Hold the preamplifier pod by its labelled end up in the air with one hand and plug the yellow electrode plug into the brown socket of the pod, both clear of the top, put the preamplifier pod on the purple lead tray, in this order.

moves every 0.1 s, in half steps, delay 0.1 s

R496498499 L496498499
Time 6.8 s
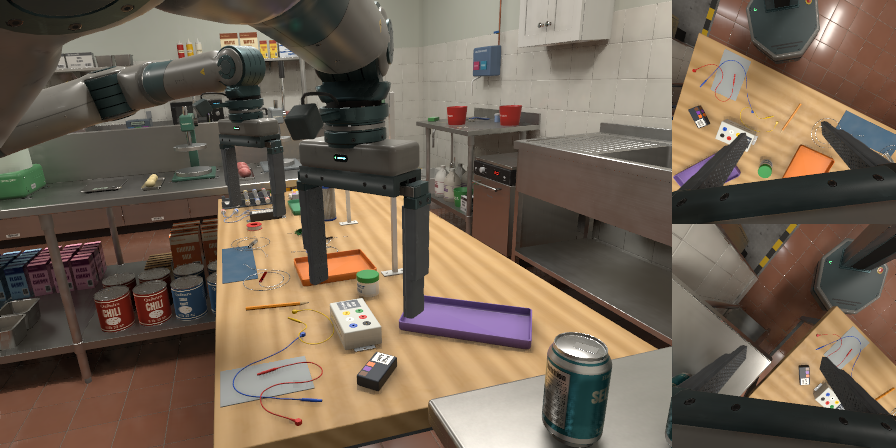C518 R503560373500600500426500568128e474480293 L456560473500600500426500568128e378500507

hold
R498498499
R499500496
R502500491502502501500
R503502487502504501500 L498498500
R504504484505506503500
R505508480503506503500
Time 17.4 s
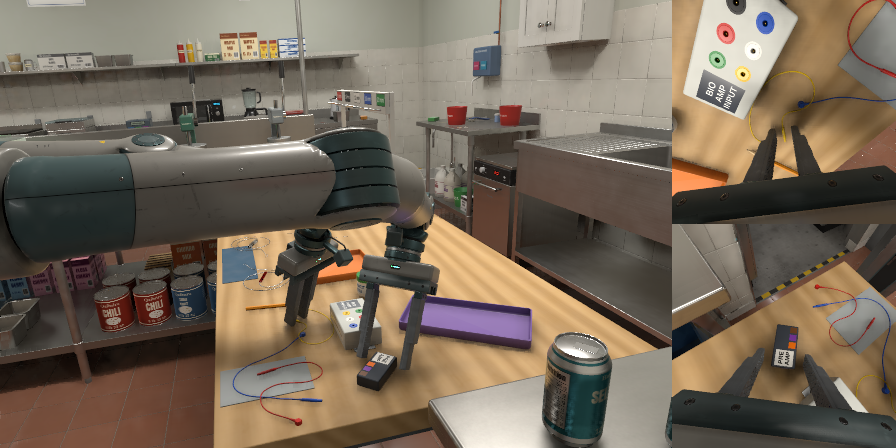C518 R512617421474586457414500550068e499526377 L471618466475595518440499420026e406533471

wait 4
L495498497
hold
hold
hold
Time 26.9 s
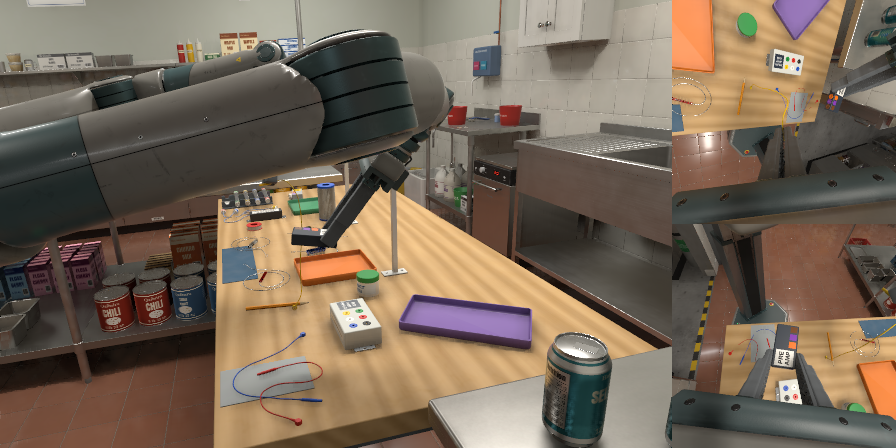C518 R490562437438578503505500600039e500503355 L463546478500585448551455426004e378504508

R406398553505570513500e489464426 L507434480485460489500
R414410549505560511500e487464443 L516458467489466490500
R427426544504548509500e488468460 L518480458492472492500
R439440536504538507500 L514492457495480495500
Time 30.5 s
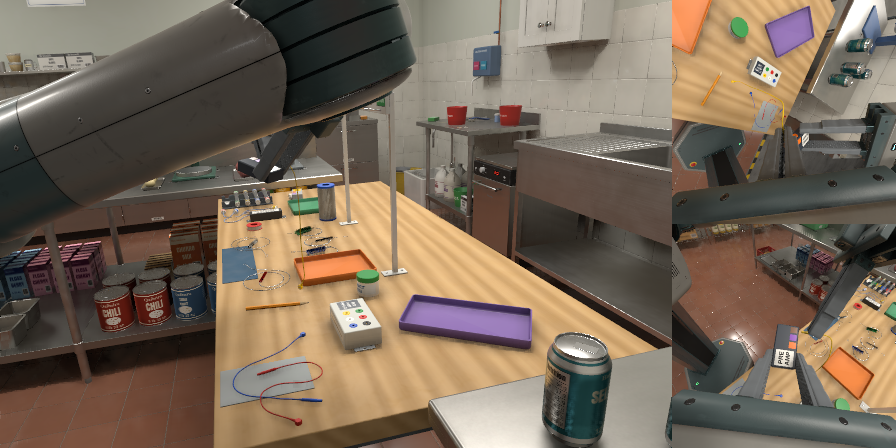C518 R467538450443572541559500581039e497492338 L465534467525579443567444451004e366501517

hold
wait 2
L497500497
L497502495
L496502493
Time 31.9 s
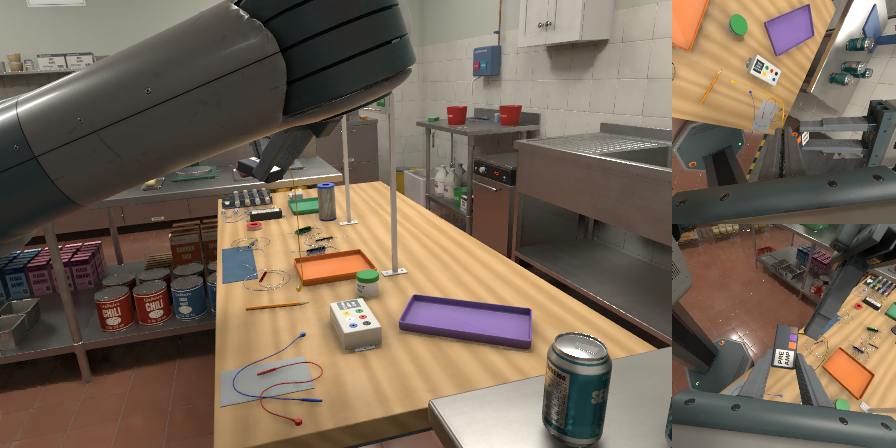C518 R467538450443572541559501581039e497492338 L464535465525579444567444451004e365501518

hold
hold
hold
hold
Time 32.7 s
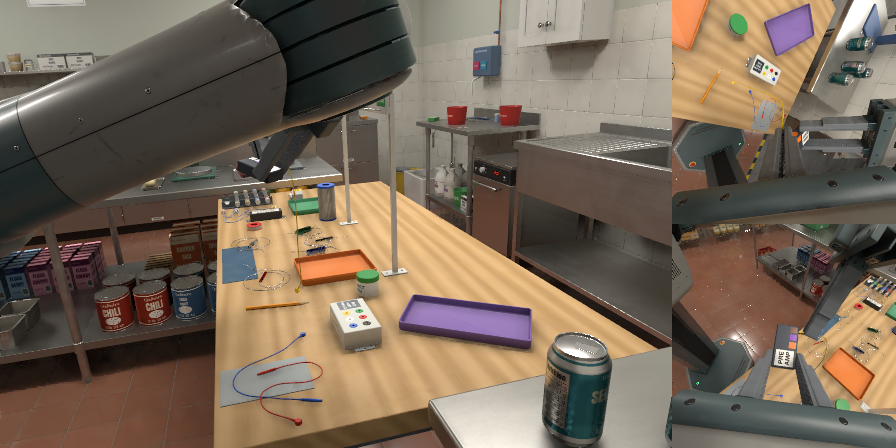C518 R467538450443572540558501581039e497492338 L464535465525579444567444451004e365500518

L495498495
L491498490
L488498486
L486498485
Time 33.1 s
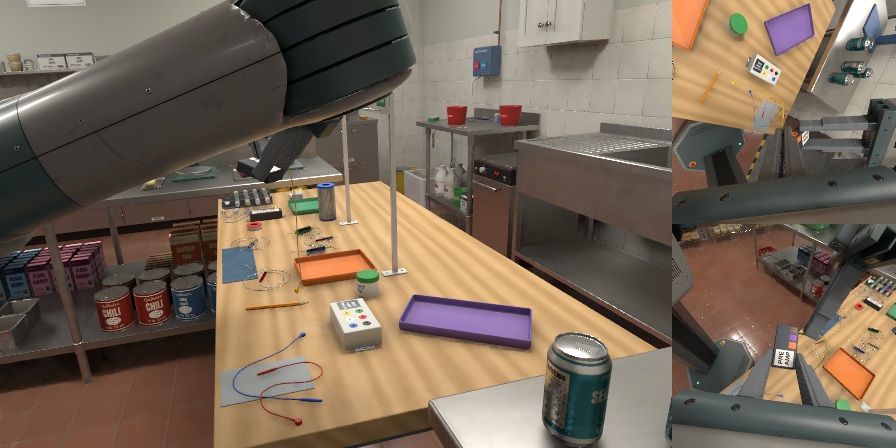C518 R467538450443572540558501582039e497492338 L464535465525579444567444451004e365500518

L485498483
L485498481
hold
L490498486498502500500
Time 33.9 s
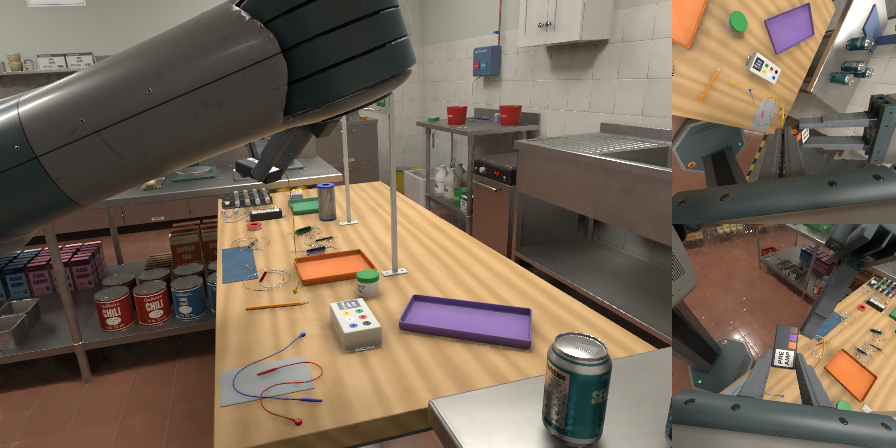C518 R467538450442572539557501582039e497492338 L462535463526579444567444451004e363500519

L503498505
L504498507
hold
hold
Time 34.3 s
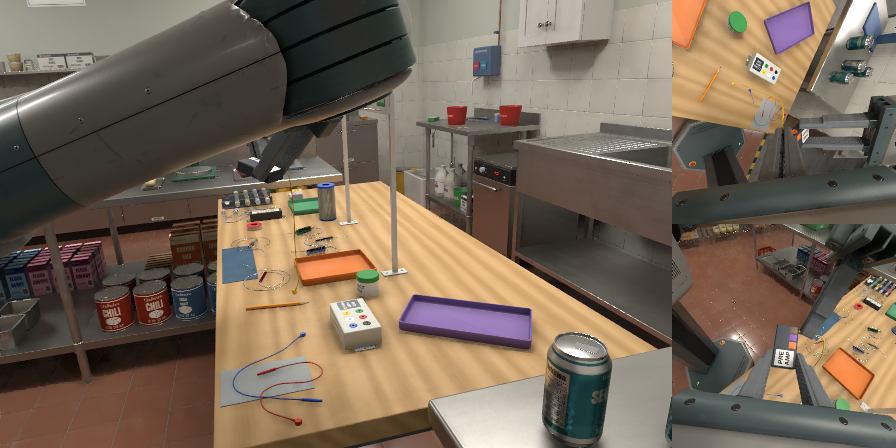C518 R467538450443572541559500581039e497492338 L463535464525579443567444451004e364500518

hold
hold
L498498500
hold
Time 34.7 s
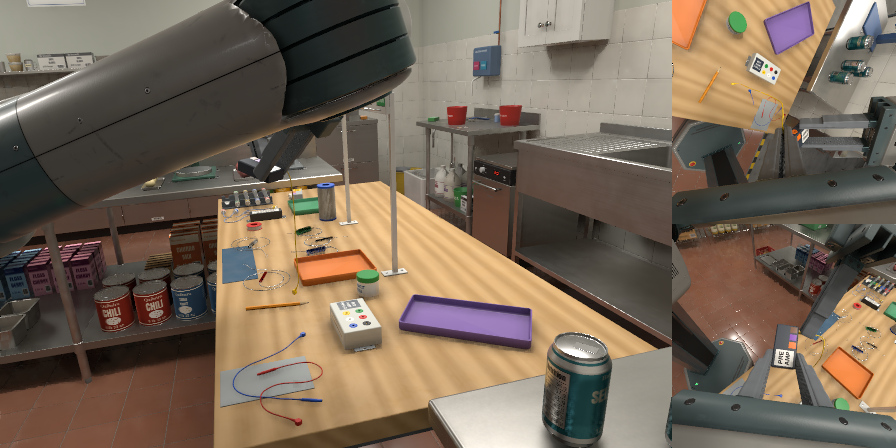C518 R467538450444572541559500581039e497492338 L463535464525579443567444451004e365501518

hold
hold
hold
hold
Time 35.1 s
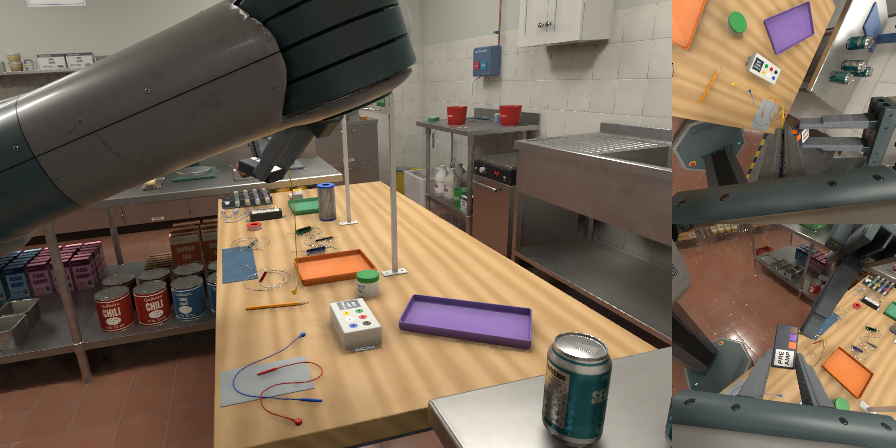C518 R468538450444572541559500580039e497492338 L463535464524579443567444451004e365501518

L496498501500500500513
hold
hold
hold
hold
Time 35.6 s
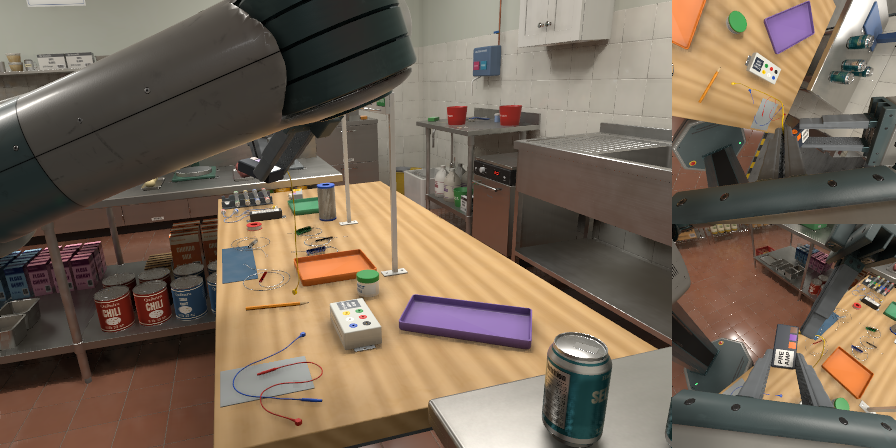C518 R467538451444572541559500581039e497492338 L463535464524579443567444451004e365501518

hold
L496496501
L495484512
R500496498 L490470527
R514492488 L483452546
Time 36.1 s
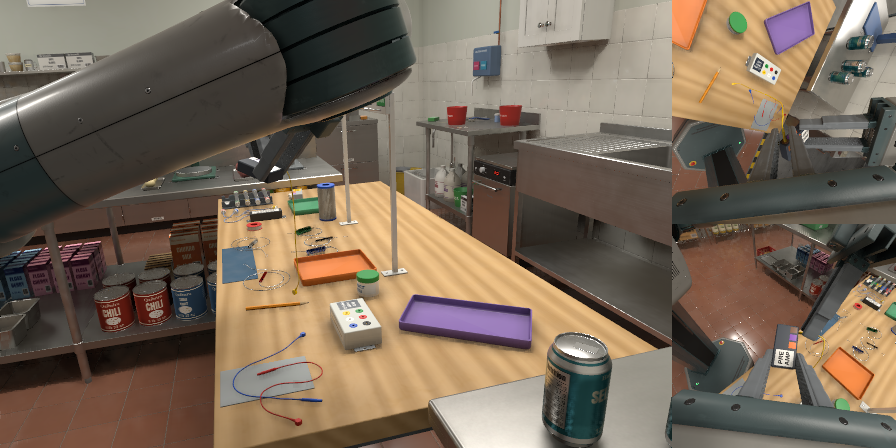C518 R467538450443572541559500581039e497492338 L463534465524579443567444451017e365500518

R530484474500502500500 L474442560
R553476455500506500500 L461438572
R569472439500512498500e494508444 L450442579
R587474422500518498500e490510428 L440456573
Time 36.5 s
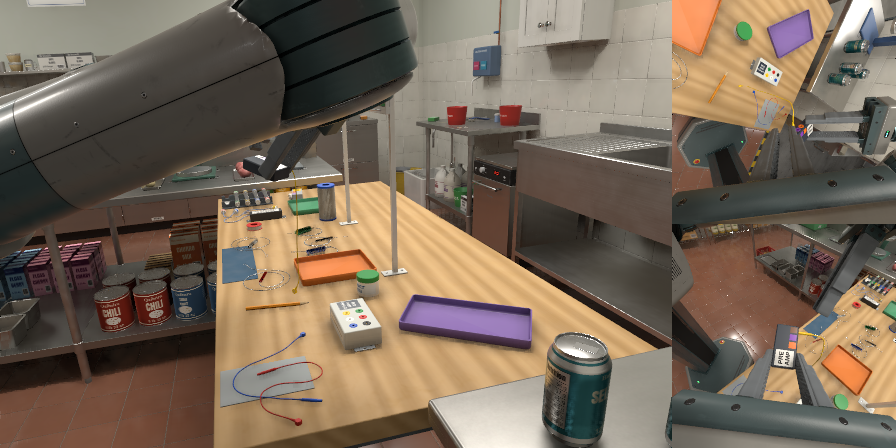C518 R473536446444572542560501580039e497493332 L460526475525579443567444451017e360496519

R601478410499522496500 L440470563
R609486402497526497500 L455484541
R614494398495528495500
R616506396495532495500 L489496507
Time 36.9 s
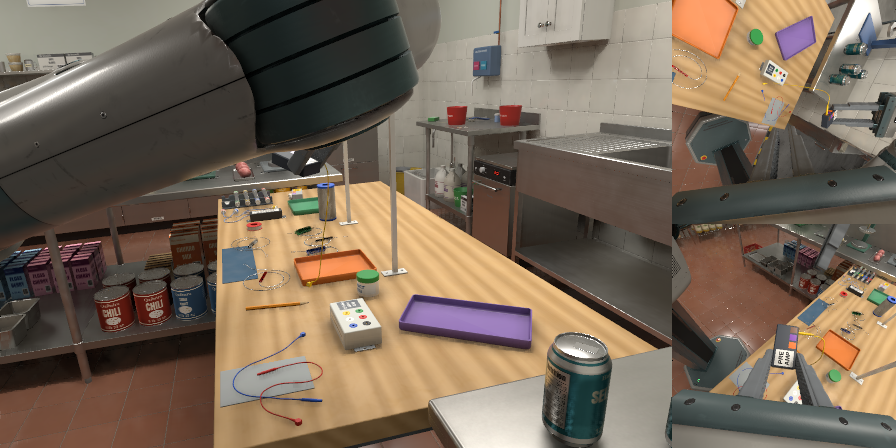C518 R486533434449572547568500573039e495496322 L452521484525579443567444451017e355496522

R618518395495534495500e483534426
R618530397495536495500e482536430
R619540399493538496500e482538437
R619550401493538496500e484538446
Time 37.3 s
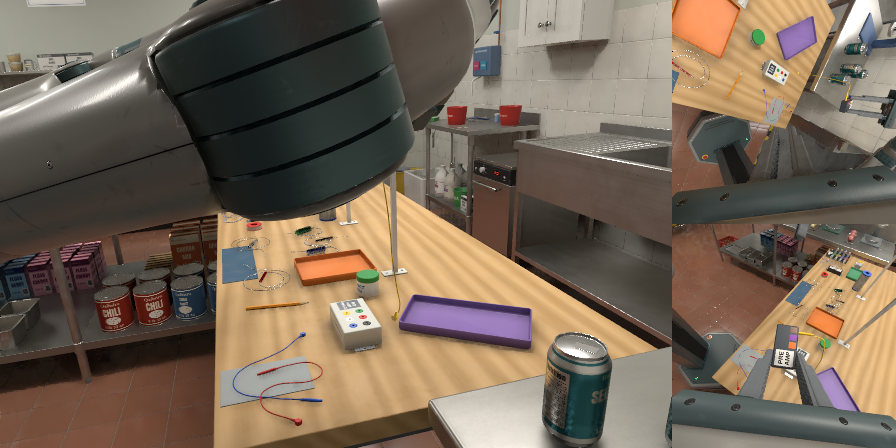C518 R505535418460574553580500560039e492502309 L452521485524579443567444451017e354495523

R621556407492540494500
R626562428490540494500
R626564459490540494500
R610562517491538496500
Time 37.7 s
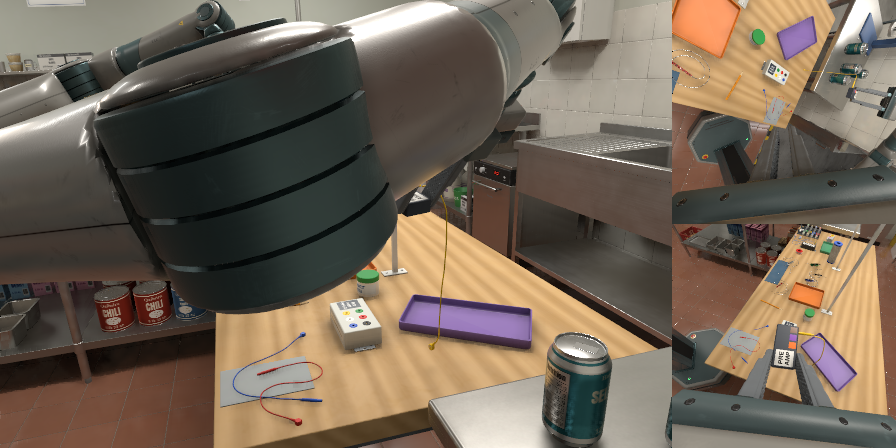C518 R525543403473577558591500542039e489508300 L451521485524579443567444451017e354495523

R586562571491534496500e526476570
R556560614491532496500
R534562634491532496500
R521566637493530496500
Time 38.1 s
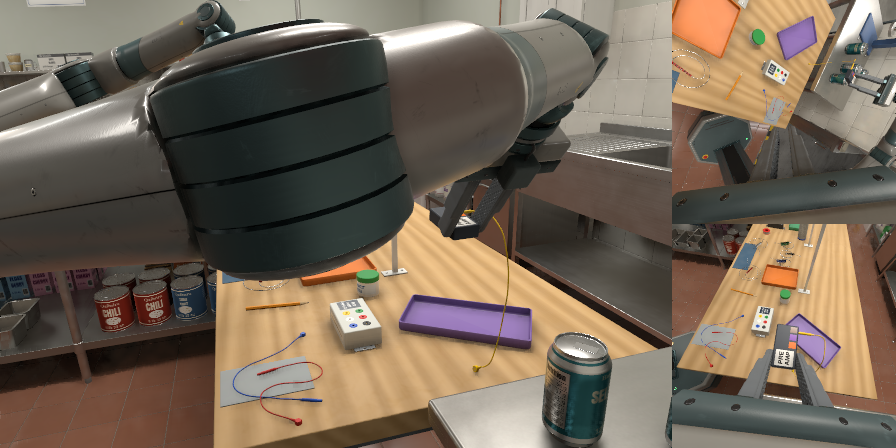C518 R541555412486581557598501522039e494505312 L452521485524579443567444451017e354496523

R514576635495530495500
R510588628495528497500e526490609
R508600620495528497500
R506610610494526500500
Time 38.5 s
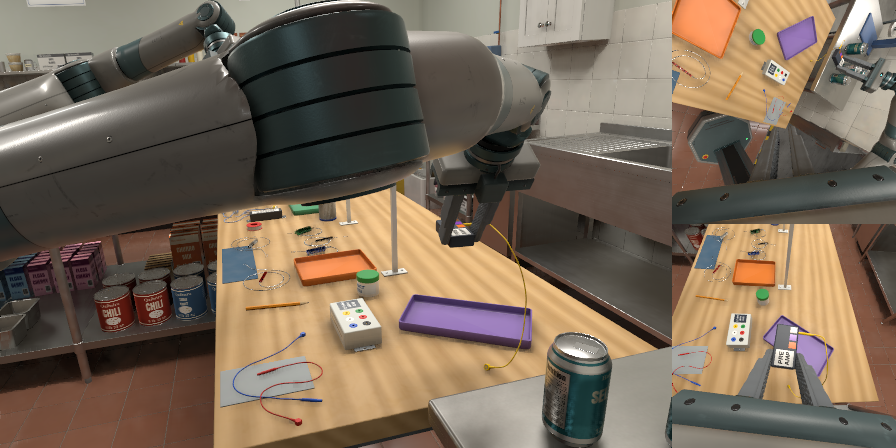C518 R545565429495583555600501508039e497503323 L451521485524579443567444451017e354495523

R505618600494526500500
R502626588494524500500
R501630576496524499500e515538606
R497622561498518499500e511542590
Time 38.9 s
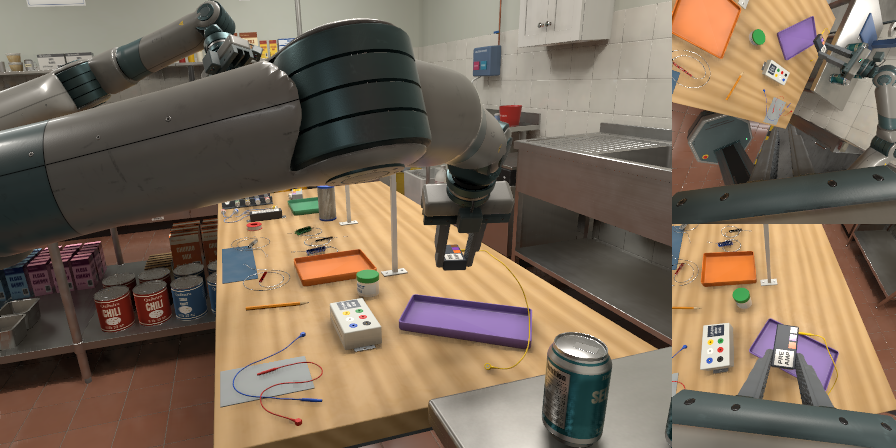C518 R547586447503586551600501492039e501506344 L451521485524579443567444451017e354495523

R497610544498514499500e507542577
R494590526e505544552
R494572516e504540540
R495544505
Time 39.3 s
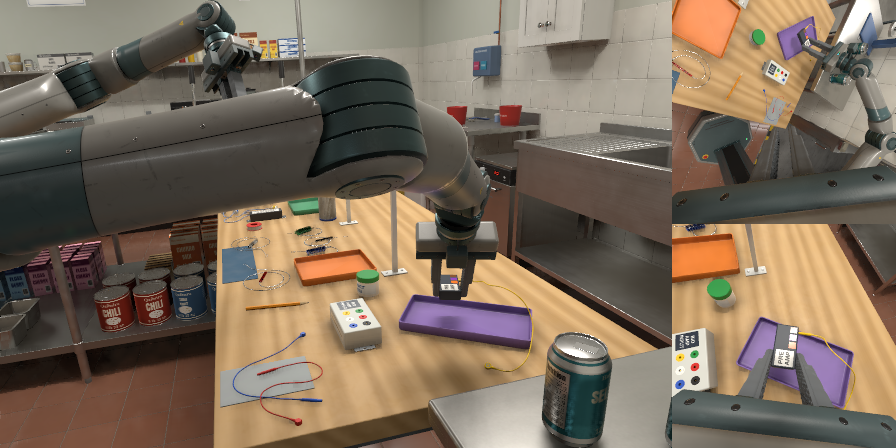C518 R547602453507587550599501485039e502511351 L451521485524579443567444451017e354495523

L496498499
R496506501
hold
hold
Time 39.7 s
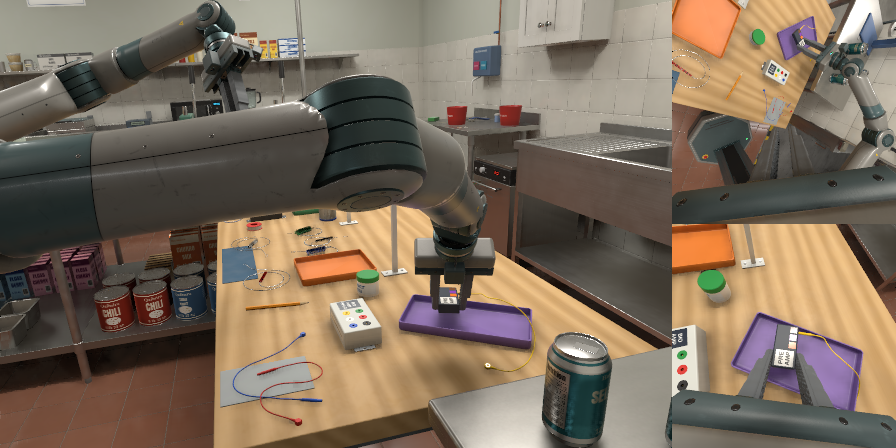C518 R547608454508586550599500484039e502514353 L451521485524579443567444451017e354495523

hold
hold
hold
hold
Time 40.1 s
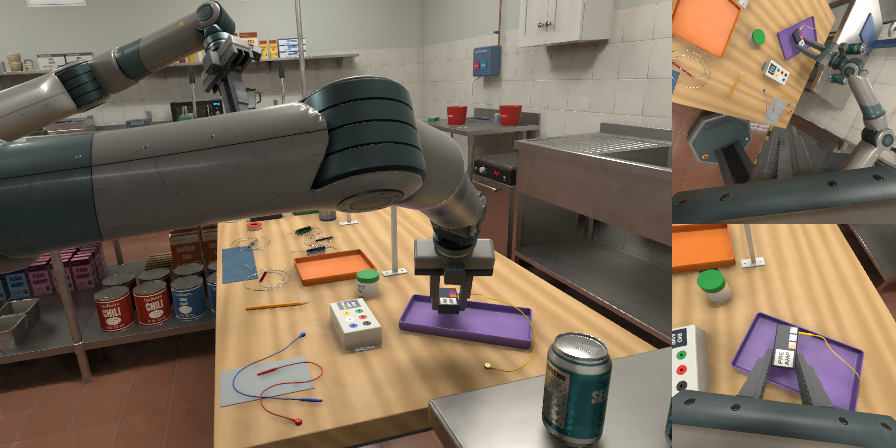C518 R547608454508587550599500485039e502514353 L451521485524579443567444451017e354495523

hold
hold
hold
hold
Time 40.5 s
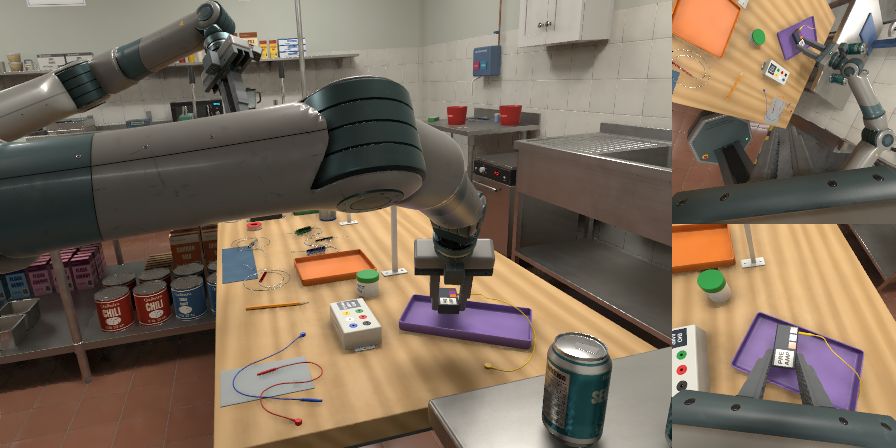C518 R547608454507587550599500485039e502514353 L451521485524579443567444451017e354495523

hold
R496512499
R496526501
R498536500
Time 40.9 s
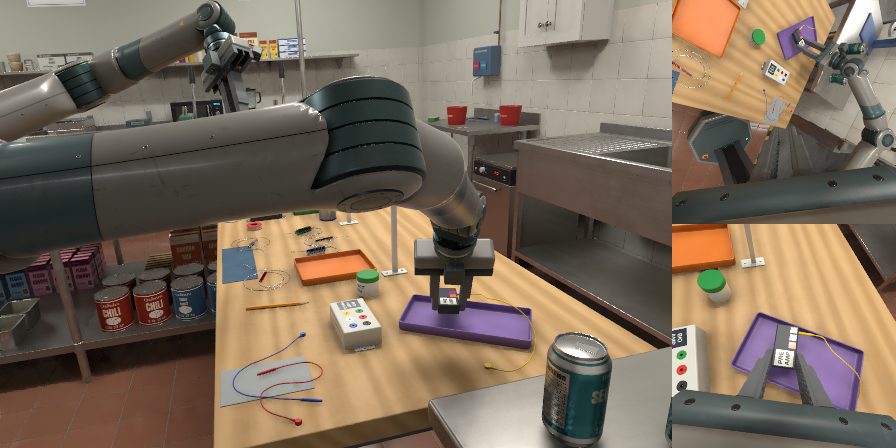C518 R547609454507587550599500485039e502515354 L451521485524579443567444451017e354495523

R498532500
R498526500
R496516499
R496510499
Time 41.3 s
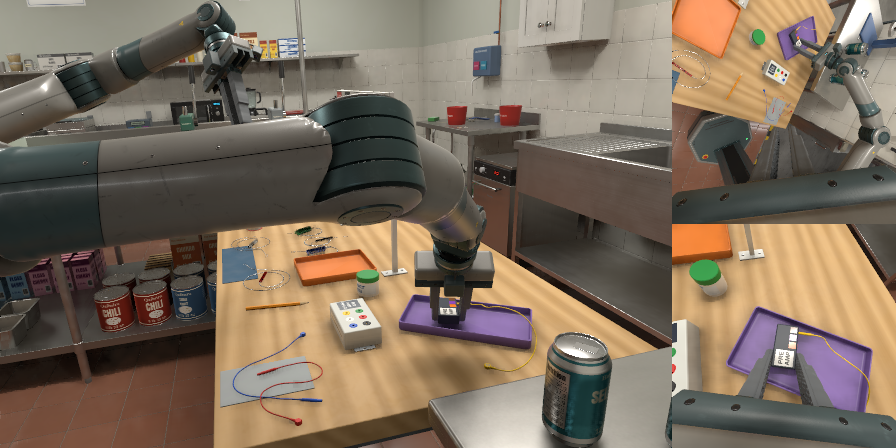C518 R547615454507587550599500485039e502518355 L451521485524579443567444451017e354495523

hold
hold
hold
R498498499500500500515
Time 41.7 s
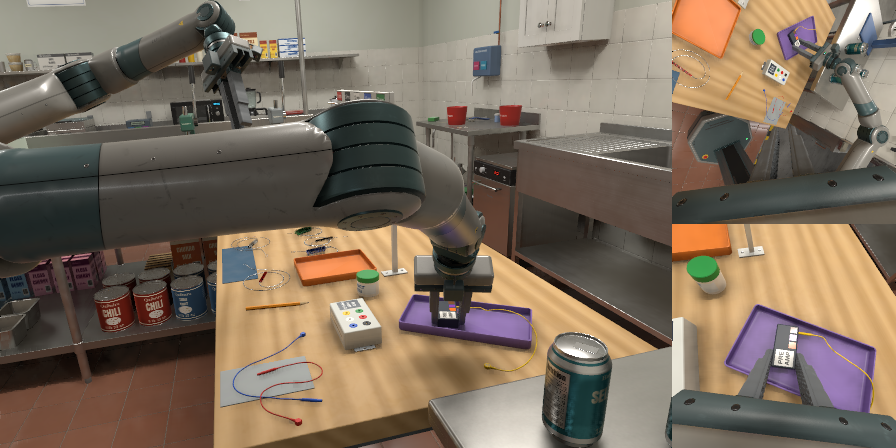C518 R547616454508586550599500485039e502519355 L451521485524579443567444451017e354495523

hold
hold
hold
R496492501
R496470499
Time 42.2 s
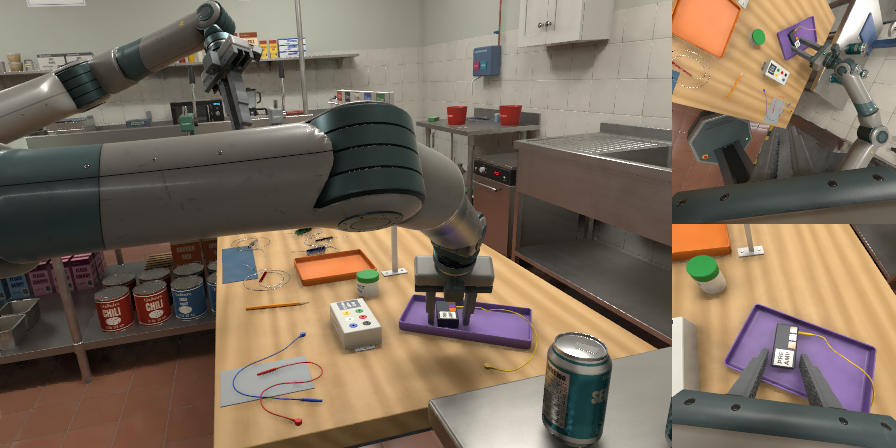C518 R547616454507586550599500485054e503519355 L451521485524579443567444451017e354495523

R497444495
R496410485e496452476
R494388475e493438465
R491382465
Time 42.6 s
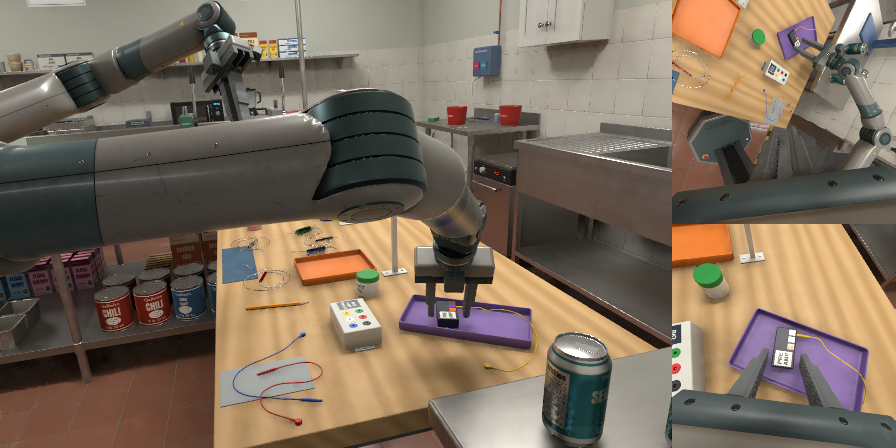C518 R547608453508586550599500485054e502512351 L451521485524579443567444451017e354495523

R490394459
R490428470
R493460481
hold
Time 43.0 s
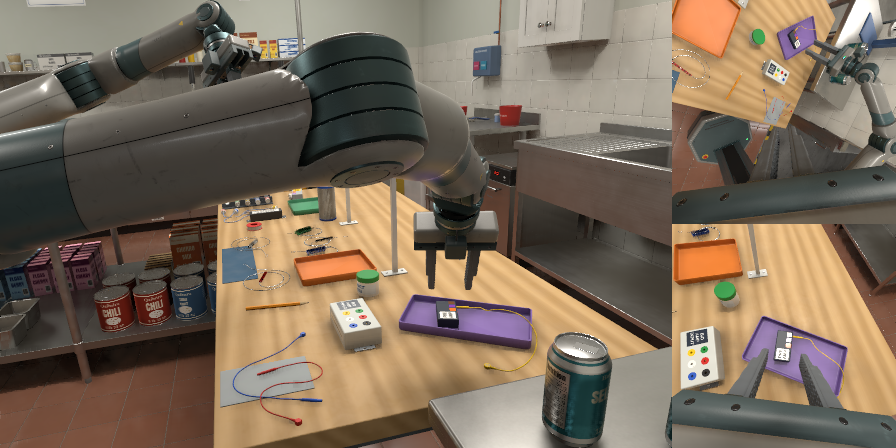C518 R546592448508586550599500484054e501505343 L451521485524579443567444451017e354495523

hold
hold
hold
hold
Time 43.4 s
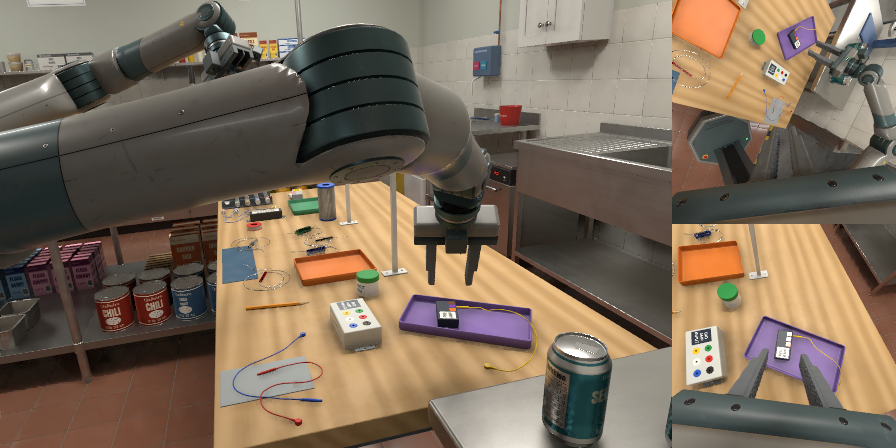C518 R546592447507586550599500485054e501505343 L451521485524579443567444451017e354496523

hold
hold
R498498500
hold
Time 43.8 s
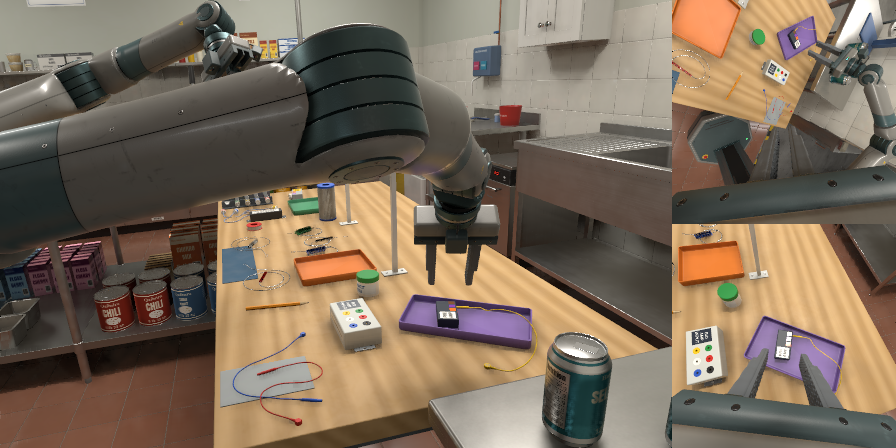C518 R546591447507586550599500485054e501505343 L451521485524579443567444451017e354495523

hold
hold
hold
hold
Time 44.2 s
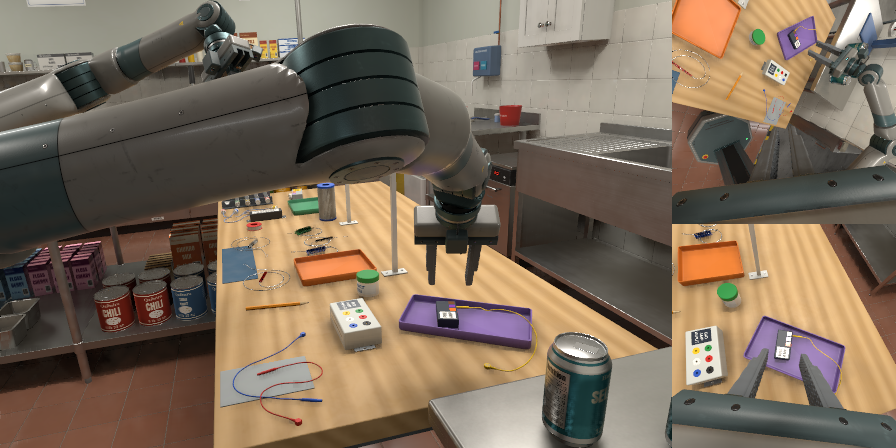C518 R546592447507586550599500485054e501505343 L451521485524579443567444451017e354496523

done
